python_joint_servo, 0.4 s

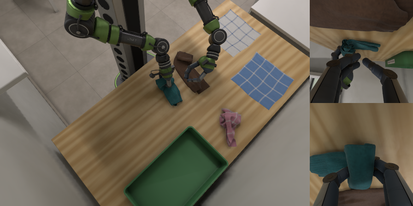R joints -32 -32 99 -50 -58 -89, 267 -202 803, 7 -5 -100, -82 57 -8, 8, tips 0 -12 143, 12 13 145, -12 13 145. L joints -28 3 66 73 -43 152, 370 -146 866, -42 -69 -59, 86 -52 0, 4, tips 0 11 146, 12 -10 146, -12 -10 147. Torso joints 784. Base. Camera 441 -624 1750, -16 29 -94, 86 51 1
right.servo_j([-0.556, -0.561, 1.733, -0.872, -1.007, -1.555])
right.gripper.move(0.008)
right.move_thumb(0.000, -0.012, 0.143)
right.move_index(0.012, 0.013, 0.145)
right.move_middle(-0.012, 0.013, 0.145)
left.servo_j([-0.496, 0.057, 1.152, 1.273, -0.749, 2.661])
left.gripper.move(0.004)
left.move_thumb(0.000, 0.011, 0.146)
left.move_index(0.012, -0.010, 0.146)
left.move_middle(-0.012, -0.010, 0.147)
torso.move(0.784)
base.move(0.000, 0.000, 0.000)

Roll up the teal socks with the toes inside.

right.servo_j([-0.586, -0.566, 1.733, -0.873, -1.025, -1.531])
right.gripper.move(0.000)
right.move_thumb(0.000, 0.001, 0.137)
right.move_index(0.012, 0.003, 0.141)
right.move_middle(-0.012, 0.002, 0.141)
left.move_index(0.012, -0.010, 0.147)
